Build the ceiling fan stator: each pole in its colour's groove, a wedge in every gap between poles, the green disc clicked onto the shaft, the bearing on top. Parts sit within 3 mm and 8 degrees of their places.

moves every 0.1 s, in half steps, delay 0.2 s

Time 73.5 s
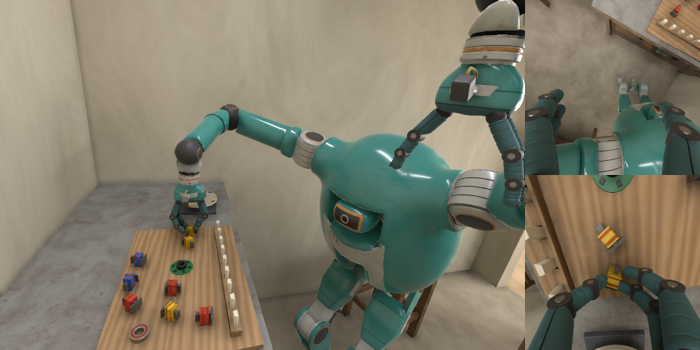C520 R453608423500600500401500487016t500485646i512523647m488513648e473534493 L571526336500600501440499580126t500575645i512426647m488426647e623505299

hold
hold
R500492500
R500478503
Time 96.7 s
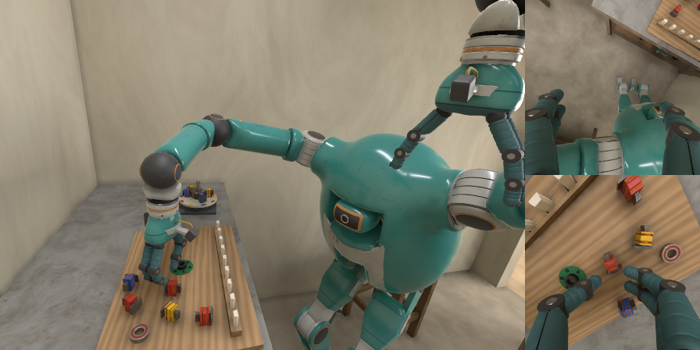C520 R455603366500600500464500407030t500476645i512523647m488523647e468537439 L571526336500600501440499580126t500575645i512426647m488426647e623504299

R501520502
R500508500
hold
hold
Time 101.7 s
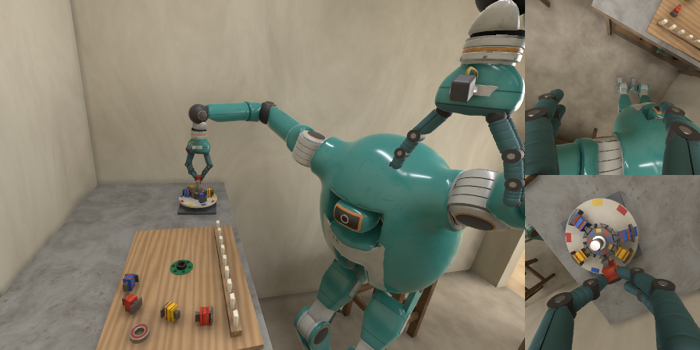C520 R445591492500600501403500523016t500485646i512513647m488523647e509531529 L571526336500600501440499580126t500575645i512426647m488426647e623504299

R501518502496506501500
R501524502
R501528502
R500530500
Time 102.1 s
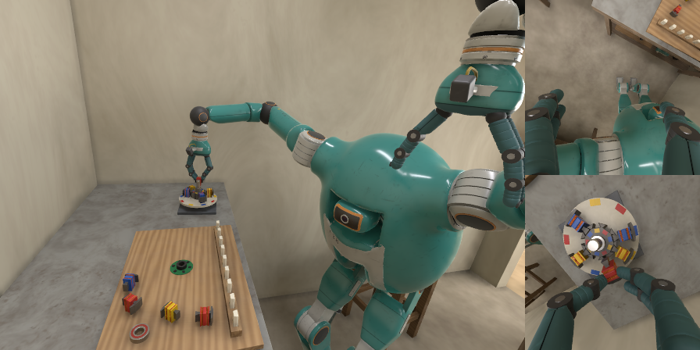C520 R445594493500600498404500526016t500485646i512513647m488523647e510531530 L571526336500600501440499580126t500575645i512426647m488426647e623504299

R500528500500498500500e498508501
R502520499500496500500
R500510497
hold
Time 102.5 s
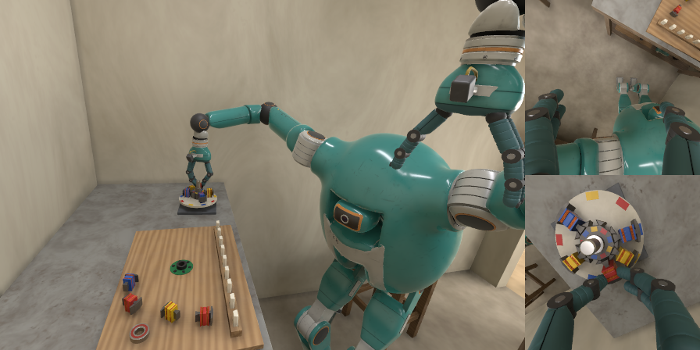C520 R445600493500600498403500525016t500485646i512513647m488523647e510532530 L571526336500600501440499580126t500575645i512426647m488426647e623504299

hold
hold
Rt500501500i500499500
R500496500t500501500i500499500
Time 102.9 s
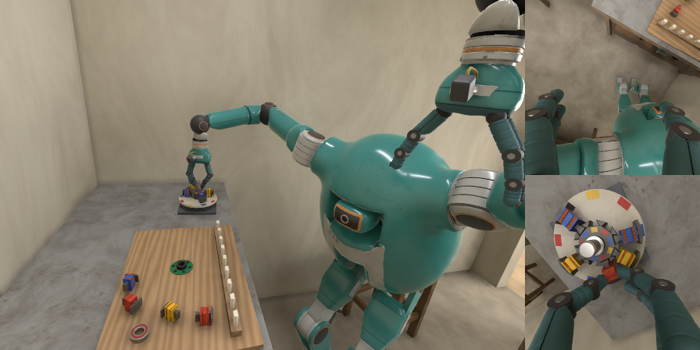C520 R445601492500600498403500525016t500485646i512513647m488523647e509532530 L571526336500600501440499580126t500575645i512426647m488426647e623504299

R500480500t500498500i500501500m500502500
R500462497500498500500t500497499i500502499m500503500
R502448480500496500500t500496499i500503499m500505500
R504444458500492500500t500492500i500508500m500506500
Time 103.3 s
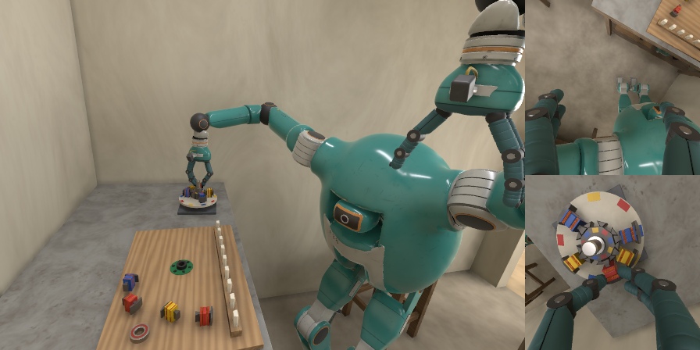C520 R445598492500600498403500525019t500484646i512515647m488524647e510532530 L571526336500600501440499580126t500575645i512426647m488426647e623504299

R508458424502486499500t500493500m500502500
R511478396502480499500m500498500
R513492379500476500500t500499500i500502500m500494500
R515498375500476500500
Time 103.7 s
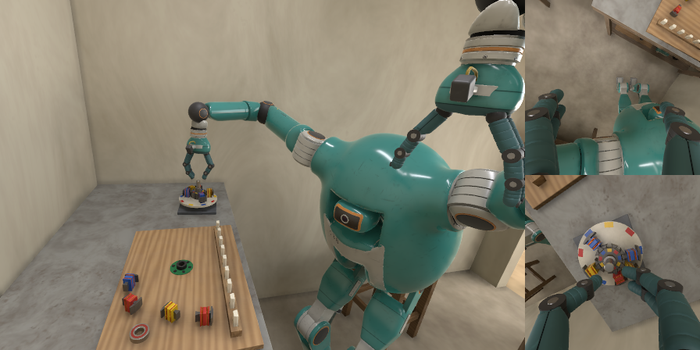C520 R447588480500600498401500517032t500476646i512522647m488529647e506531528 L571526336500600501440499580126t500575645i512426647m488426647e623504299

R516500374500476500500
R515500372500476500500
R515500375500476500500
R515500375500476500500e436488415
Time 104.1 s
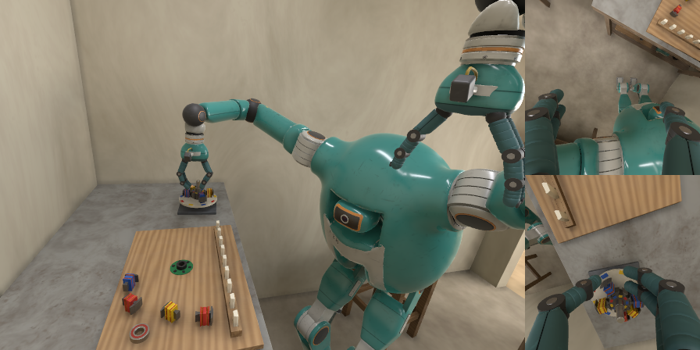C520 R449588453500600499400500498030t500476646i512523647m488524647e493529517 L571526336500600501440499580126t500575645i512426647m488426647e623504299

R515500375500476500500
R513498373498476501500
R515502375500476500500
R515502375500474500500
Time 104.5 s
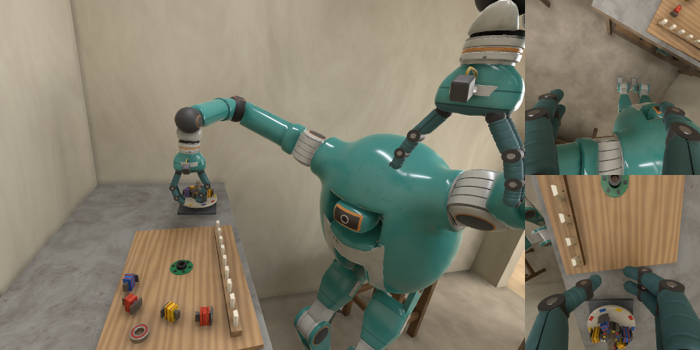C520 R452588425500600500402500480030t500476646i512523647m488523647e478526498 L571526336500600501440499580126t500575645i512426647m488426647e623504299

R513500373500474500500
R513500373498476501500e480496383
R515500375498476501500e490496382
R514502378498476501500e497506382
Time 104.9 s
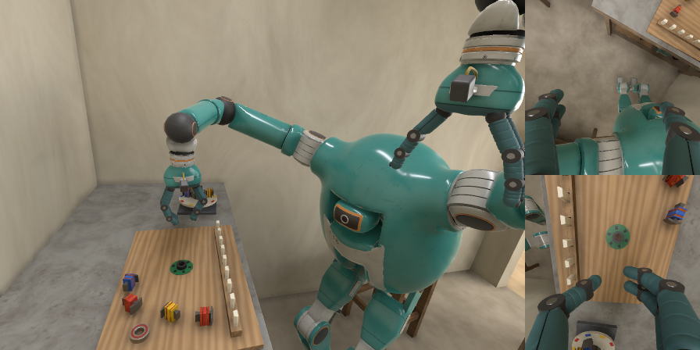C520 R455588398501600500408501462030t500476646i512523647m488523647e469526474 L571526336500600501440500580126t500575645i512426647m488426647e623504299

R515516375500476500500e506516380
R513532376500476500500e514524378
R512548385498478501500e521532386
R512558403498482501500
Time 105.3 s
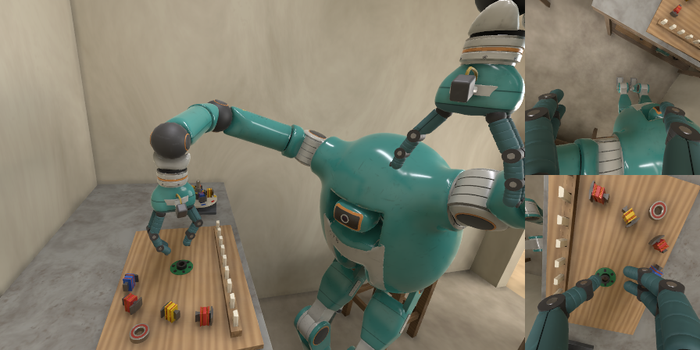C520 R458590370501600500416501446030t500476646i512523647m488523647e468527447 L571526336500600501440500580126t500575645i512426647m488426647e623504299

R508546437498488501500
R502524468498494501500
R500510490
hold
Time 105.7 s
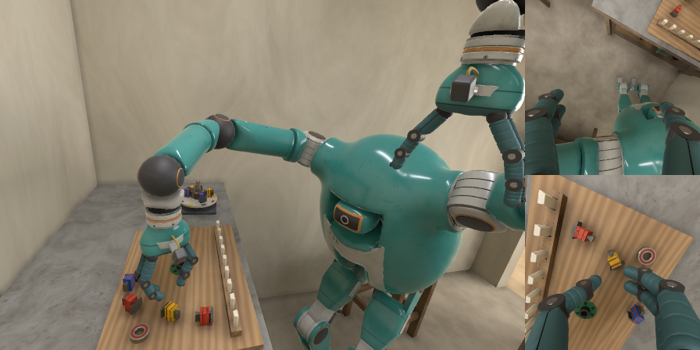C520 R460600352501600500423501436030t500476646i512523647m488523647e473535426 L571526336500600501440499580126t500575645i512426647m488426647e623505299

hold
R500506500
R499514498500498500500
R497528500
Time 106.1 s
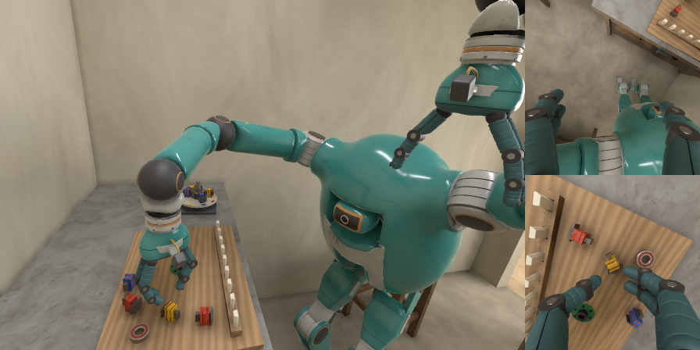C520 R460601352500600500423500436030t500476646i512523647m488523647e473536425 L571526336500600501440499580126t500575645i512426647m488426647e623505299

R497536500
R499532498498500501500
R499520498
hold
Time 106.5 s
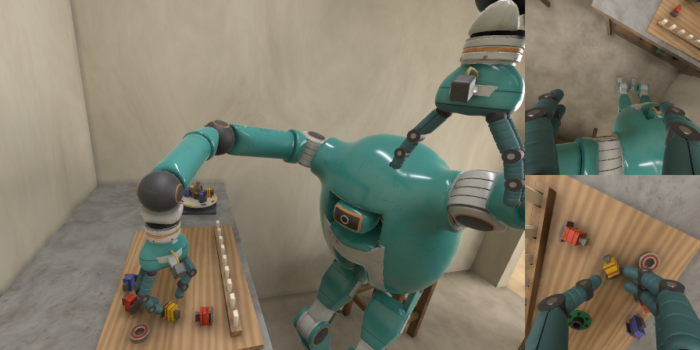C520 R460607352500600500424500435030t500476646i512523647m488523647e473539424 L571526336500600501440499580126t500575645i512426647m488426647e623505299

R500502500
hold
hold
Rt500510500i500489500
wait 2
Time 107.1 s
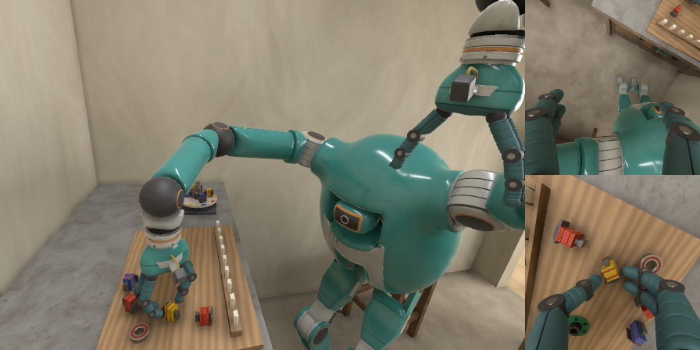C520 R460609351500600500424500435030t500476646i512523647m488523647e473540424 L571526336500600501440499580126t500575645i512426647m488426647e623505299

Rm500500499
Rt500504499i500494499
Rt500506498i500491497
Rt500507497i500489496
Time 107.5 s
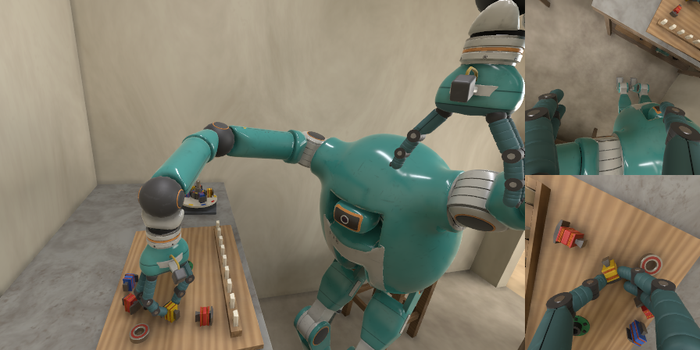C520 R460609351500600500424500435018t500484646i512515648m488523647e473540424 L571526336500600501440499580126t500575645i512426647m488426647e623505299

Rt500508496i500487494
Rt500509496i500486493
Rt500509496i500484492
hold
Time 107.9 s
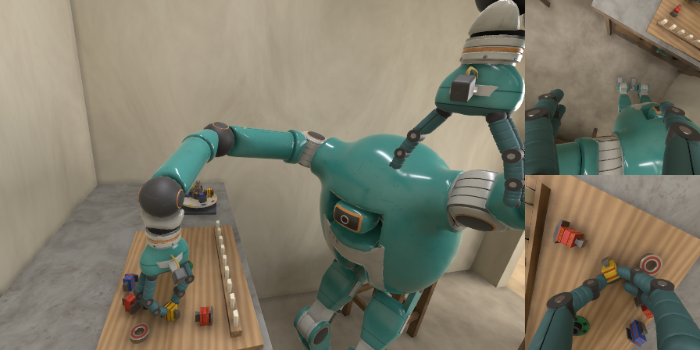C520 R460609351500600500424500435016t500485646i512513647m488523646e473540424 L571526336500600501440499580126t500575645i512426647m488426647e623505299

hold
R500490500
R500474503500498500500
R497448513500494500500
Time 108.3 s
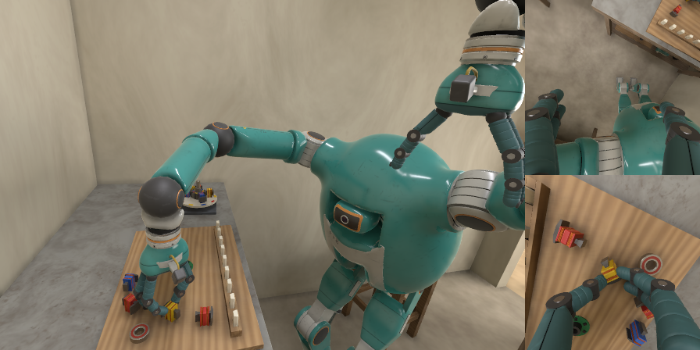C520 R460609351500600500424500435016t500485645i512512647m488523646e473540424 L571526336500600501440499580126t500575645i512426647m488426647e623505299

R495430529500486500500e494458531
R492432563500472500500e483452562
R487450595500456500500
R482476618502446499500
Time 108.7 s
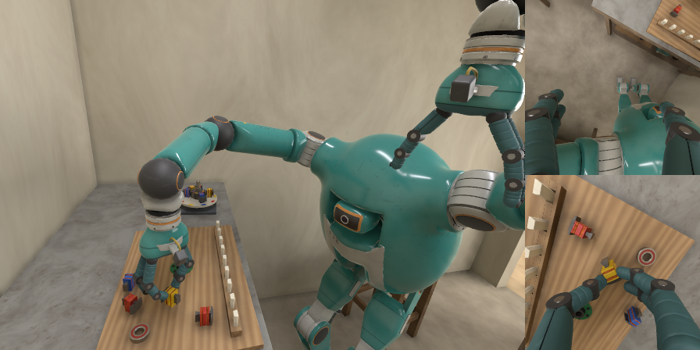C520 R459599355500600500427499431016t500485645i512512647m488523646e472535428 L571526336500600501440499580126t500575645i512426647m488426647e623504299

R480490622502442499500
R480500624502442499500
R481498626500442500500e501494622
R481500626502442499500e511494615
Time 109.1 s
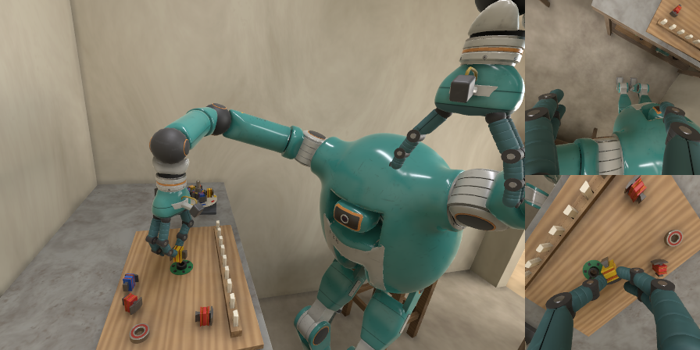C520 R456592378499600500458500409016t500485645i512512646m488523646e467530451 L571526336500600501440499580126t500575645i512426647m488426647e623504299

R483500625502442499500e519498613
R481500626502442499500e529500615
R481500623500442500500e537498606
R481500626500440500500
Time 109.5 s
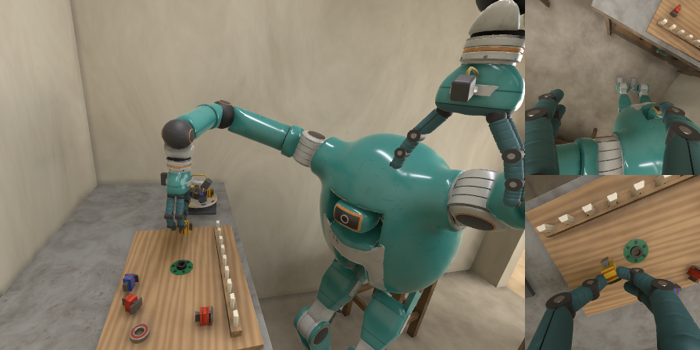C520 R452592406500600500500500400016t500485645i512512646m488523646e469529478 L571526336500600501440499580126t500575645i512426647m488426647e623504299

R481500626502440499500
R480498624502440499500
R480498624500440500500
R482500620500442500500
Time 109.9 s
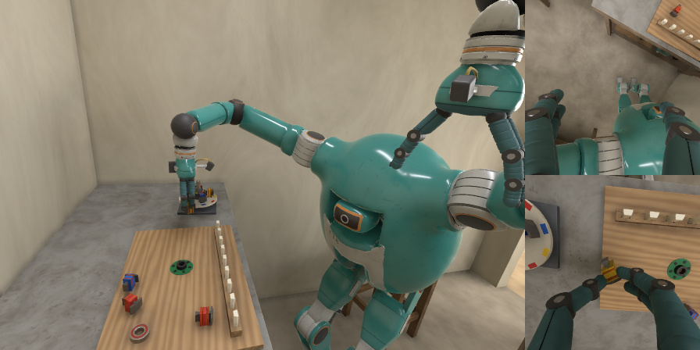C520 R448592433500600500542500409016t500485645i512512646m488523646e479529501 L571526336500600501440499580126t500575645i512426647m488426647e623504299

R482500612500446500500
R485500584500460500500
R491500556503474500500
R496500527503486500500
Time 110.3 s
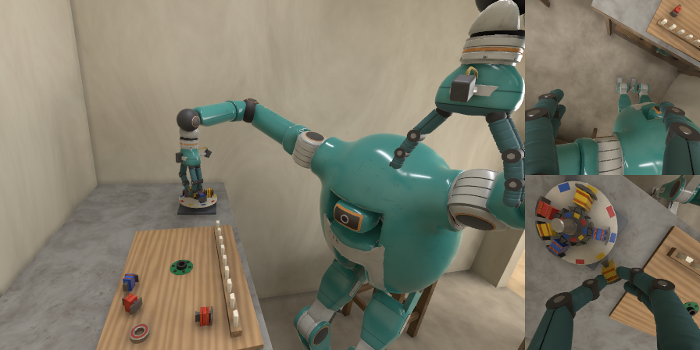C520 R444592459500600499576499435016t500485645i512512646m488523646e492529516 L571526336500600501440499580126t500575645i512426647m488426647e623504299

hold
hold
hold
R502498499500502500500
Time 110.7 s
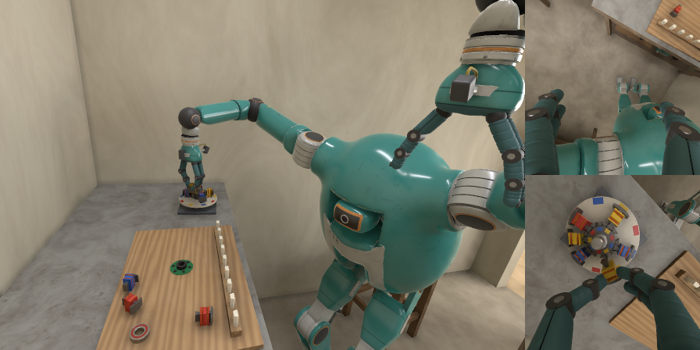C520 R443592467500600500584500445016t500485645i512512646m488523646e495528519 L571526336500600501440499580126t500575645i512426647m488426647e623504299

R502500499502504499500
R502502499502504499500
R502506499502504499500
R502514499
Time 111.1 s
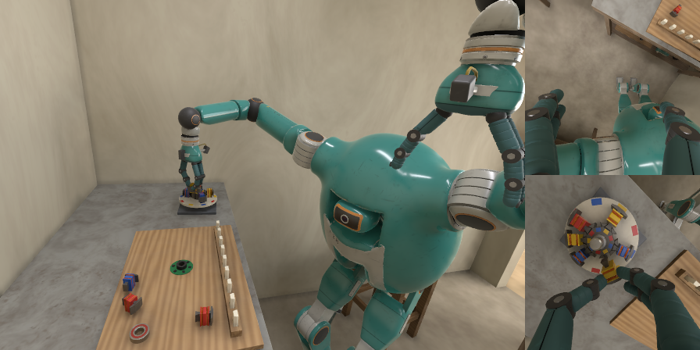C520 R443592467501600501582500443016t500485645i512512646m488523646e495528519 L571526336500600501440499580126t500575645i512426647m488426647e623504299

R502522499
R500528500
R500530500
R500526500500498500500
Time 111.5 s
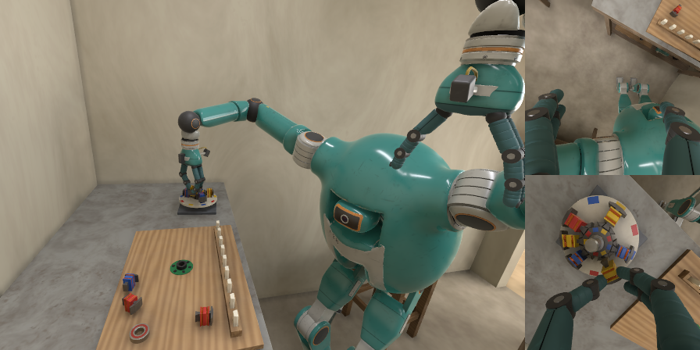C520 R444596466501600502582500442016t500485645i512512646m488523646e494528519 L571526336500600501440499580126t500575645i512426647m488426647e623504299

R500520500
R501512502500498500500
hold
hold
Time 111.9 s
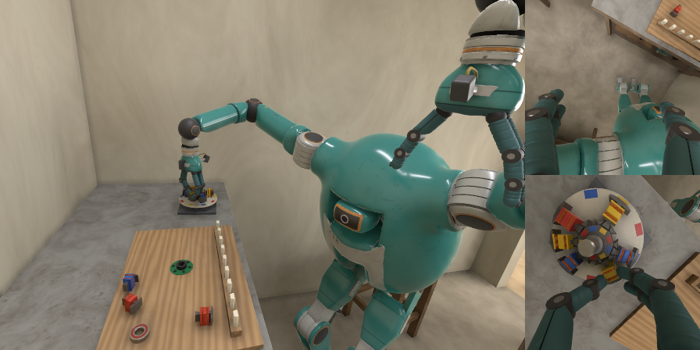C520 R444601467501600502582500443016t500485645i512512646m488523646e494529518 L571526336500600501440499580126t500575645i512426647m488426647e623504299

hold
Rt500501500i500499500
R500496500t500501500i500499500
R500486500t500499500i500501500m500502500
R500474497t500497499i500502499m500503500
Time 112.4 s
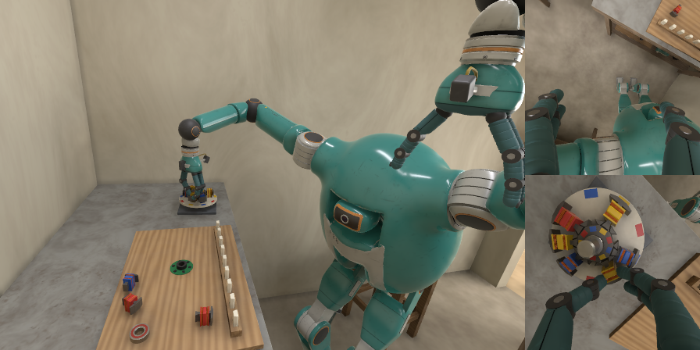C520 R444601467501600502582500443017t500484646i512513647m488523646e494529518 L571526336500600501440499580126t500575645i512426647m488426647e623504299

R499470486500508500500t500496499i500503499m500505500
R498472468500520500500t500493499i500509499m500505500
R493484434501540502500t500494500i500508500m500502500
R489496404501560502500m500498500
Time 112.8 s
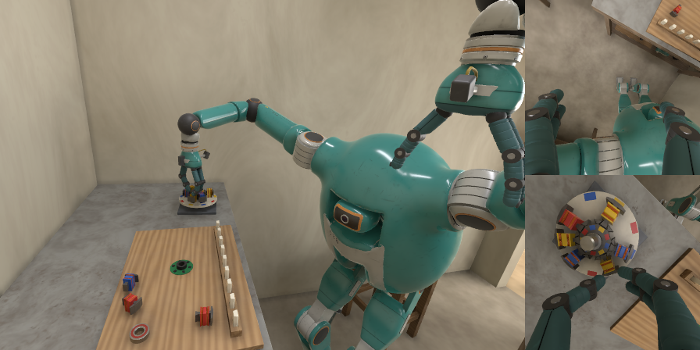C520 R443596465501600501580500440023t500481645i512516646m488527646e494528518 L571526336500600501440499580126t500575645i512426647m488426647e623504299

R487500382501574502500m500495500
R488500374500578500500e435504414
R489500372498580501500
R488498371500582503500
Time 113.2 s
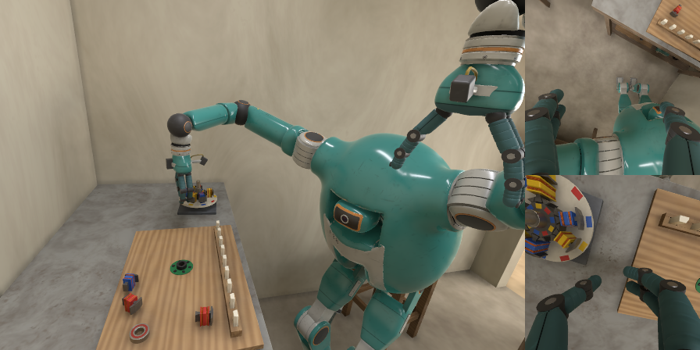C520 R441595443501600502545501411031t500476645i512523646m488525646e482530507 L571526336500600501440499580126t500575645i512426647m488426647e623504299

R488500374501582502500
R488500374498580501500
R489500372498582501500
R489500375498582501500e481502381
